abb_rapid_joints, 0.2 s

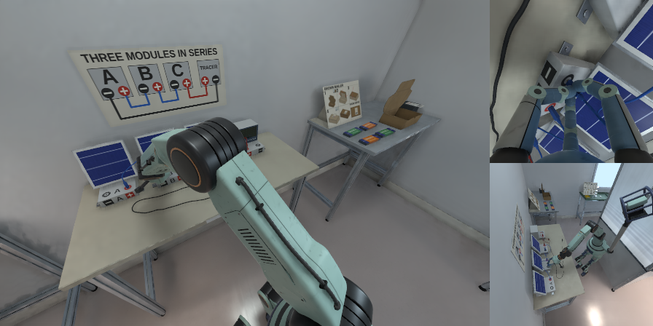R joints -8 32 85 -63 20 78, 703 34 923, 69 -19 -70, 68 -18 71, 0, tips 0 0 138, 10 5 144, -10 4 144. Torso joints 183. Base. Camera 36 149 1444, 55 -55 -63, -71 -70 0
MoveAbsJ [-8.5,31.6,85.4,-63.3,20.1,77.7], vmax, fine, tool0;
g_MoveTo 0.0;
Set_thumb [0.0,-0.4,138.1];
Set_index [10.2,4.5,143.7];
Set_middle [-10.3,3.5,144.0];
Set_torso [183.4];
Set_base [0.0,0.0,0.0];

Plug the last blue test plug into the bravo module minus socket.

MoveAbsJ [-8.3,32.5,85.4,-62.2,19.8,76.9], vmax, fine, tool0;
g_MoveTo 22.6;
Set_thumb [0.0,10.5,130.1];
Set_index [-19.3,-10.9,118.4];
Set_middle [20.2,-12.1,117.6];
